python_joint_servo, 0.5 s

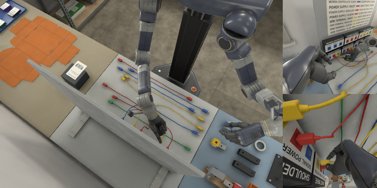R joints -19 36 -17 65 35 -59 171, 582 163 72, 65 74 -15, -34 11 -93, 1, tips 10 35 124, 17 57 126, 7 45 63, -10 43 56, -22 41 51. L joints 74 52 -30 86 92 -105 -7, 424 374 271, -3 -61 -79, -95 26 -16, 12, tips 15 -28 124, 15 -66 125, 7 -44 74, -10 -40 66, -21 -39 60. Torso joints 530. Base. Camera 739 180 1056, -31 -23 -92, -54 84 -3
right.servo_j([-0.332, 0.627, -0.290, 1.132, 0.615, -1.028, 2.986])
right.gripper.move(0.001)
right.move_thumb(0.010, 0.035, 0.124)
right.move_index(0.017, 0.057, 0.126)
right.move_middle(0.007, 0.045, 0.063)
right.move_ring(-0.010, 0.043, 0.056)
right.move_little(-0.022, 0.041, 0.051)
left.servo_j([1.286, 0.912, -0.530, 1.507, 1.598, -1.825, -0.130])
left.gripper.move(0.012)
left.move_thumb(0.015, -0.028, 0.124)
left.move_index(0.015, -0.066, 0.125)
left.move_middle(0.007, -0.044, 0.074)
left.move_ring(-0.010, -0.040, 0.066)
left.move_little(-0.021, -0.039, 0.060)
torso.move(0.530)
base.move(0.000, 0.000, 0.000)

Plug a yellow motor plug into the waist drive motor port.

right.servo_j([-0.335, 0.641, -0.283, 1.111, 0.621, -1.020, 2.990])
right.gripper.move(0.000)
right.move_thumb(0.015, 0.053, 0.118)
right.move_index(0.020, 0.038, 0.118)
right.move_ring(-0.011, 0.043, 0.055)
right.move_little(-0.021, 0.041, 0.051)
left.servo_j([1.285, 0.912, -0.530, 1.506, 1.597, -1.824, -0.131])
left.move_thumb(0.015, -0.027, 0.124)
